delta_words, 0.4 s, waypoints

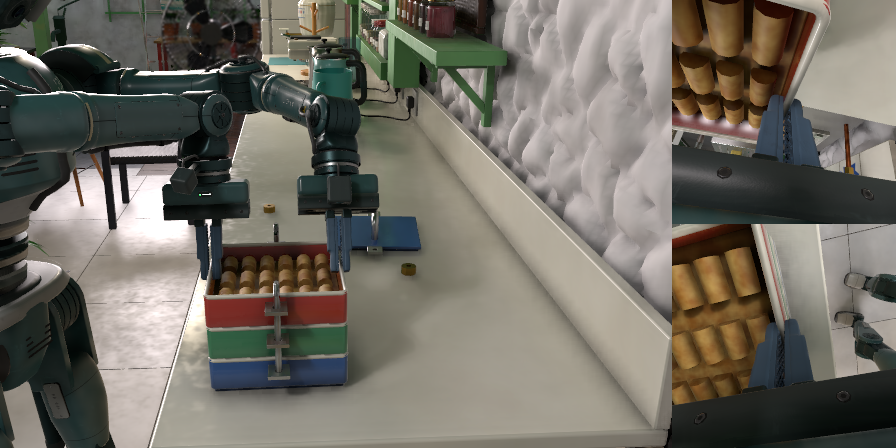R -170 396 915, 2 99 -17, -100 1 -8, 4. L 5 393 929, 4 86 -50, 100 0 8, 4. Base. Camera 534, 0 34 94, 100 0 0

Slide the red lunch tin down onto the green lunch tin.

R left 2 down 1 near 2 tipnear 1 close 4 L left 1 down 1 near 1 tipnear 1 close 4 B500500500
